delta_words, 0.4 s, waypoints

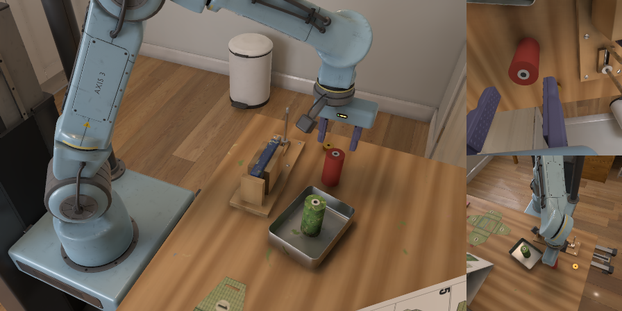R 167 486 589, -1 100 0, -91 -1 41, 48. Camera 1419, -1 67 74, 100 1 0

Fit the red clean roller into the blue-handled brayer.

R right 4 down 49 near 1 tipaway 0
